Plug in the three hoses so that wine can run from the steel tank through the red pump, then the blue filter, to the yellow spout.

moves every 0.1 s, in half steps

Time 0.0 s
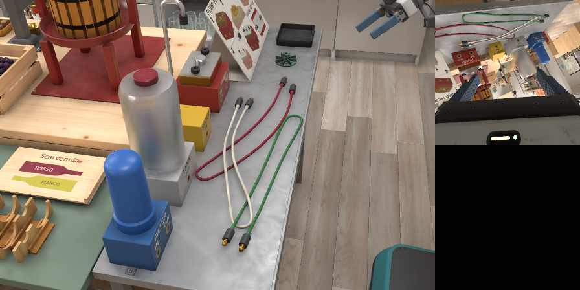C540 R590672559418552475508466406110e661579510

hold
B502500504
B507500514
B514500530
B522501549
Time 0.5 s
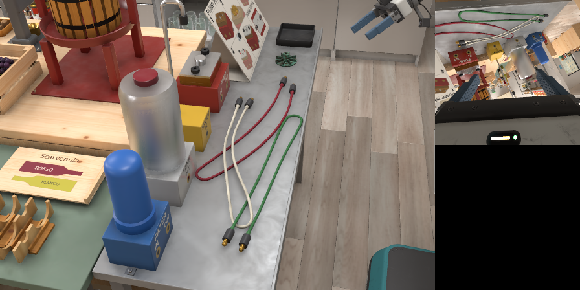C540 R585672557419552473510467406110e658579510

R496500497 B528501567
B533502583
B537503596
B540504607
R496502497 B540504612
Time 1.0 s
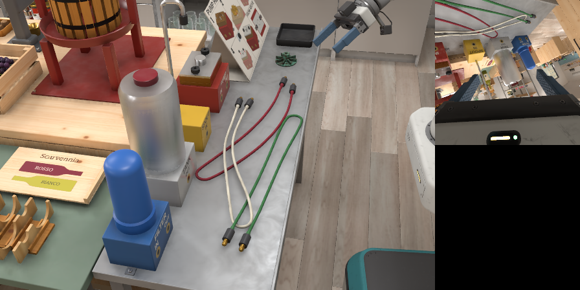C540 R557672540426552457529467410110e640579509

R497502499500498500500 B538503614
R505498502 B537506608
B535509593
B526504575
R508498511 B518505557
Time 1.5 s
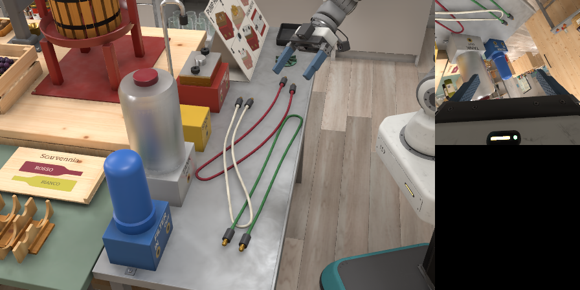C540 R534672512442552437554466423110e622579505

B512510526
R496500493500502500500
R503498505
hold
hold
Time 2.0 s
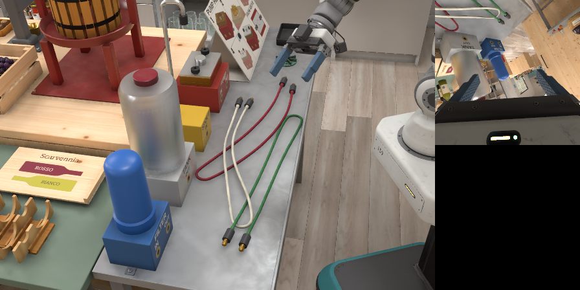C540 R533672509443551436556466424110e619579504

R495502496
hold
hold
hold
hold
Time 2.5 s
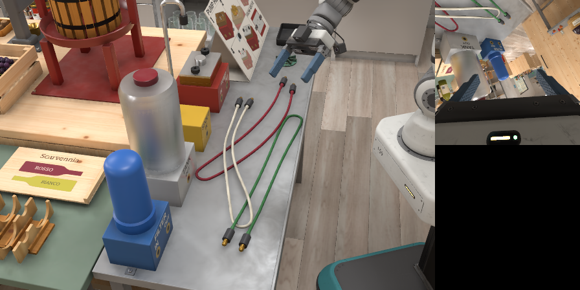C540 R533672509443551436556466424110e619579504

hold
B500500500
R500504500
R503512501e500514500
R500526500e502528499
R497538499e502542499
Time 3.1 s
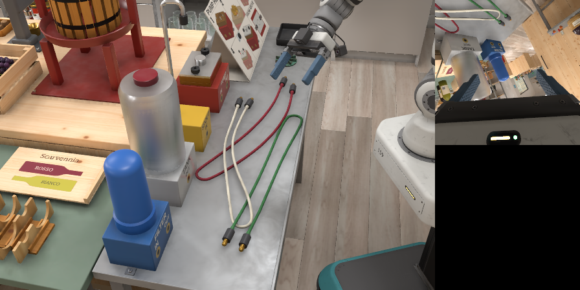C540 R533675509443551436556466424110e619582504

R500546500e498544501
R500556500e492546506
R500554500e494546506
R500548500e498544501
R502544499e500544500
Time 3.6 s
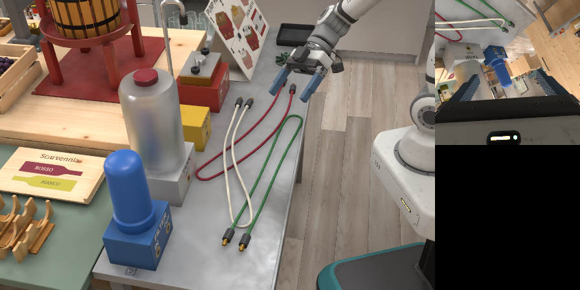C540 R533687509443551436556466424110e618593505

R500544500e500544500
R500542500e502544499
R500542500e502544499
R500544500e500544500
R500546500e498546501
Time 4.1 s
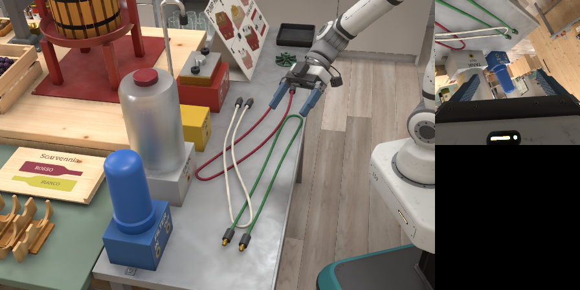C540 R533699509443551436556466424110e618604505

R500544500e500546500
R500542500e502544499
R500542500e502544499
R500544500e500544500
R500544500e502544499
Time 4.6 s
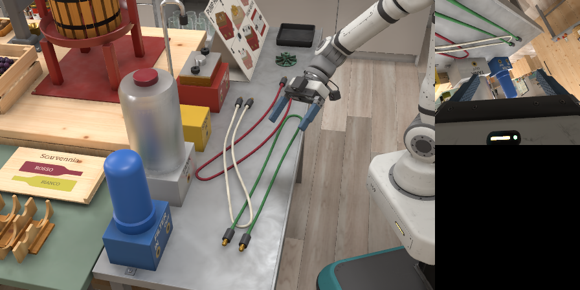C540 R533710509443551436556466424110e618615505

R500542500e504544498
R500534500e508544494
R500524500e508536494
hold
hold
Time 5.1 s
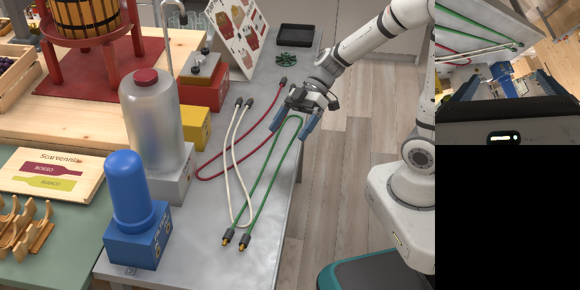C540 R533717509443551436556466424110e619624504

hold
hold
hold
R498502492510488506460
R494504485520476512460
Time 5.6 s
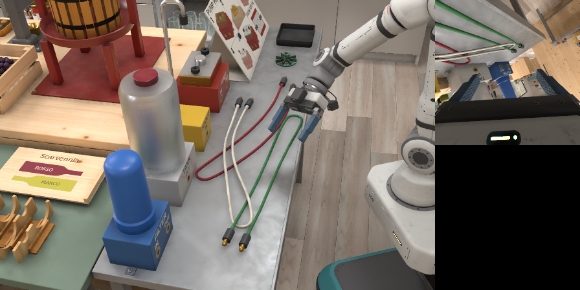C540 R532717508445553435560471426110e619624504

R490508476530464518460
R488510473535456524460
R488508468539450527460
R486508469537448528460
R487508471537446528460
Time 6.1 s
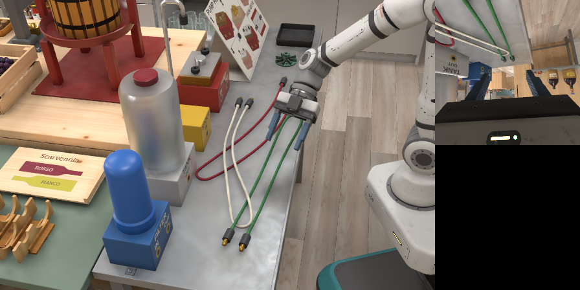C540 R529719501459562433588507453066e616624505

R487508471536446530463
R487508471535446531500
R486508469532446531500
R484508470532446531500
R484506470532444531500
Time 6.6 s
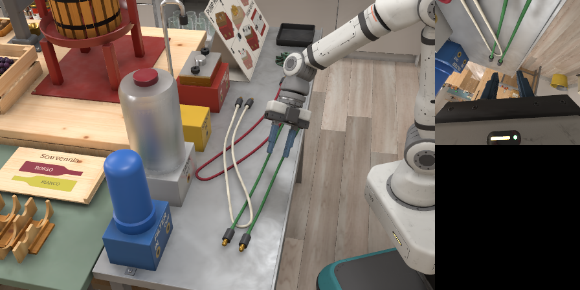C540 R526722494472572437592539504034e613625505

R484506470530444532500
R482506471529444530500
R482506471528444531500
R481504469528442531500
R481506469526442532500
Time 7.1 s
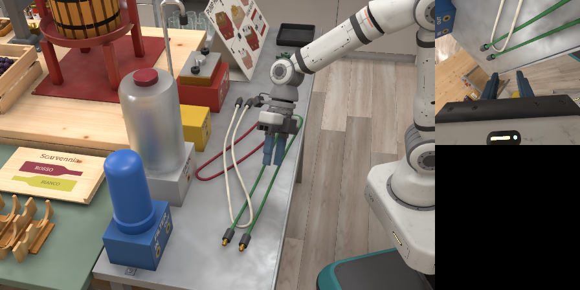C540 R521723486482581444564553556034e609625503

R480506467526442532500
R481506465525442530500
R479504464525440530500
R479506464523440531500
R479506464523440531500
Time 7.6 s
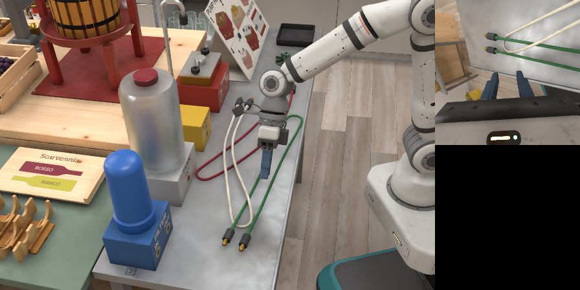C540 R516725478486587453511548587034e605626501

R479506461522440529500
R479506459522440529500
R478508458520440530500
R478508455520440530500
R479510452519440528500
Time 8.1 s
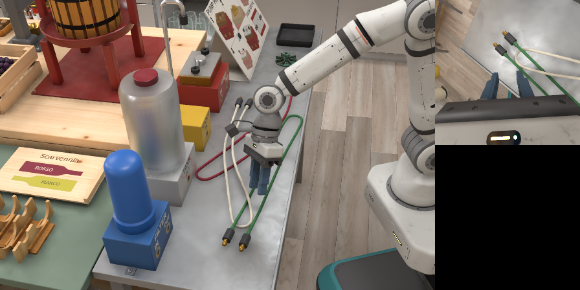C540 R511727467485591462454527584034e600627498

R479512452519438528500
R481516451520438530500
R480524449520440530500
R482534449519442528500
R486546453518446525500
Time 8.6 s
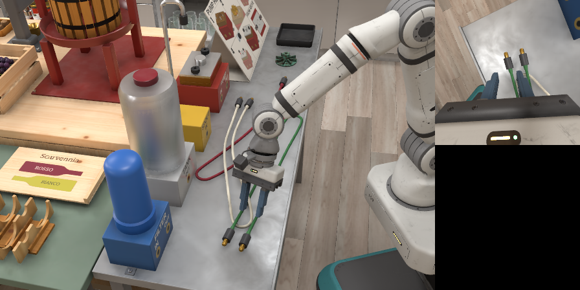C540 R506733455481593469413499550034e594629493

R492552468514462518500
R499550485507478510500
R502532495
R502514499501498502500
hold
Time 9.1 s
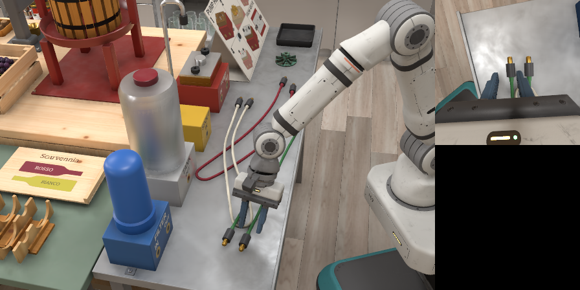C540 R505741452479593471407491537034e589631489

hold
hold
R495512503
R488526504
R484540499
R486544494
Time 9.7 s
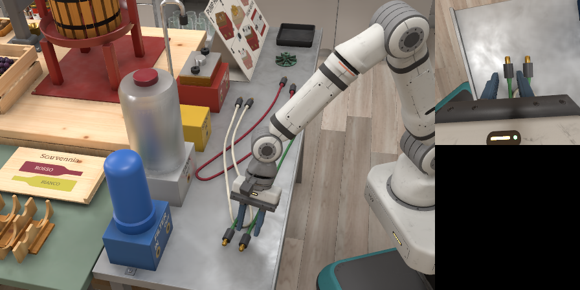C540 R503746452479593471407491537034e585633489

R491540491
R494530492
R498516496
hold
hold
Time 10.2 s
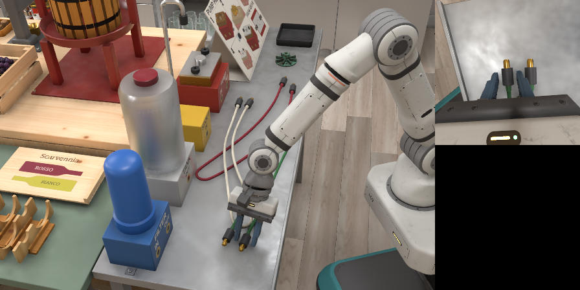C540 R502752450479593471407491537034e580635487

R500498500500500500466
hold
hold
R500500500
hold
hold
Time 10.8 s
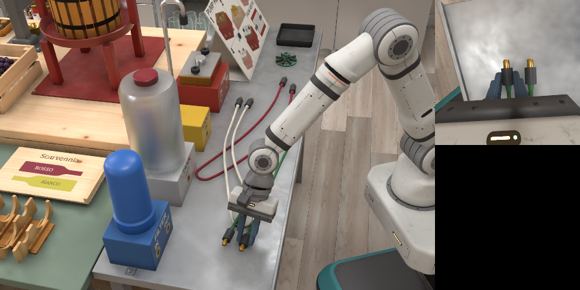C540 R502752450479593471407491537020e580635487

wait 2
R500472504500504500500
R502442512500510500500
R503412532497524499500
R504406554496538497500
R502424585496546497500
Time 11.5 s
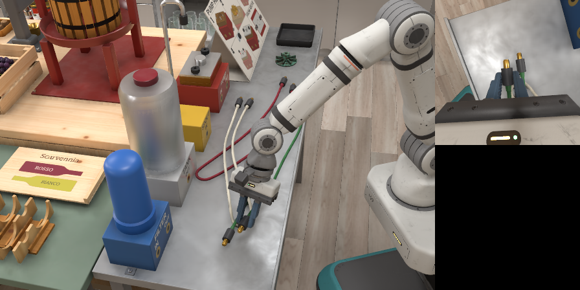C540 R502737456476593473414492551020e591630491

R502454612497548499500
R501482626499550498500
R499494632498550496500
R499502632498550496500
R499504634497550499500
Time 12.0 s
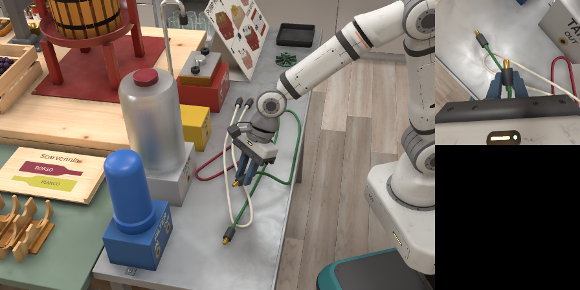C540 R502731486468593483443496582020e600627499

R499504634499550498500
R499502634499548498500
R499504634499548498500
R498506632497550499500
R489516630499550498500
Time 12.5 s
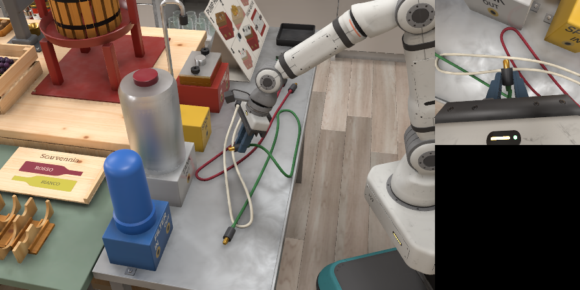C540 R502732519464593495482498598020e599627505

R477530623499550498500
R459550607499548498500
R452560584497544499500
R453558557499532498500
R464544535499520498500
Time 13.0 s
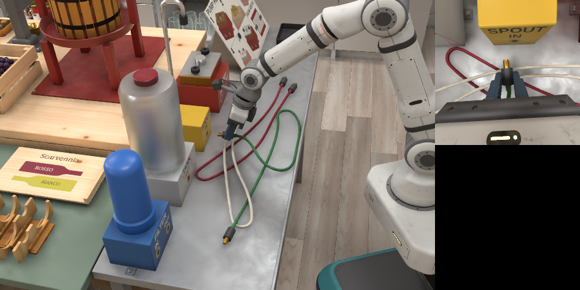C540 R493743543466594507520500598020e584633514

R479524516500510500500
hold
hold
hold
hold
